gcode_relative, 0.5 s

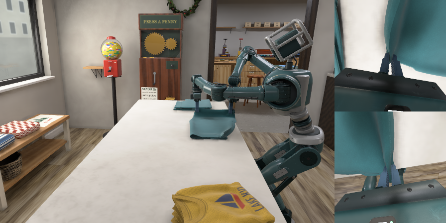R 346 -21 843, 4 5 -100, 37 -93 -3, 8. L 551 58 847, -5 2 -100, -36 93 4, 9. Base. Camera 34 1610 1296, 41 -87 -27, -90 -43 0

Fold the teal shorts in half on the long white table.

T1 G91 G1 X-12.3 Y29.6 Z41.4 A-5.8 B-2.3 C0.1 S6.8
T2 G91 G1 X-12.4 Y31.5 Z42.7 A-5.7 B-2.1 C0.2 S7.5
